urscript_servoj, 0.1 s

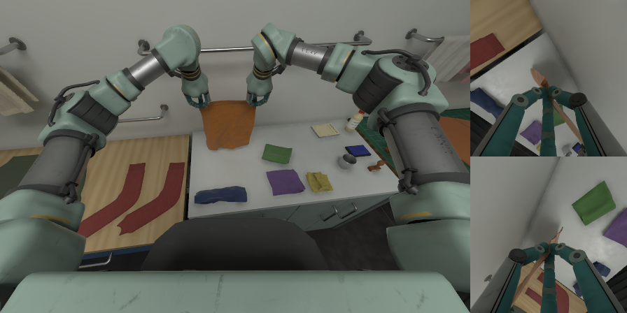R joints 98 18 -92 75 -129 95 25, 666 -81 731, 37 3 -93, -93 -8 -37, 0, tips 0 -8 148, 5 4 147, -5 5 148. L joints 85 23 -68 83 104 -121 -81, 649 133 737, 37 2 -93, 92 8 37, 0, tips 0 7 148, 4 -6 148, -6 -5 148. Torso joints 466. Base. Head 0 52. Camera 104 0 1094, 62 0 -79, 0 -100 0
servoj([1.7090, 0.3185, -1.6061, 1.3036, -2.2531, 1.6509, 0.4318]) # right
rq_move(255) # right
set_thumb([0.000, -0.008, 0.148]) # right
set_index([0.005, 0.004, 0.147]) # right
set_middle([-0.005, 0.005, 0.148]) # right
servoj([1.4824, 0.4035, -1.1815, 1.4436, 1.8214, -2.1052, -1.4188]) # left
rq_move(255) # left
set_thumb([0.000, 0.007, 0.148]) # left
set_index([0.004, -0.006, 0.148]) # left
set_middle([-0.006, -0.005, 0.148]) # left
set_torso([0.466])
set_base([0.000, 0.000, 0.0000])
set_head([-0.0023, 0.9019])

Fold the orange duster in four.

servoj([1.7070, 0.3232, -1.6065, 1.3138, -2.2562, 1.6501, 0.4385]) # right
rq_move(220) # right
set_thumb([0.000, 0.012, 0.135]) # right
set_index([-0.017, -0.009, 0.130]) # right
set_middle([0.019, -0.011, 0.130]) # right
servoj([1.4797, 0.4069, -1.1844, 1.4565, 1.8220, -2.1052, -1.4091]) # left
rq_move(218) # left
set_thumb([0.000, -0.014, 0.136]) # left
set_index([-0.018, 0.011, 0.130]) # left
set_middle([0.017, 0.010, 0.130]) # left
set_base([0.000, 0.000, -0.0001])
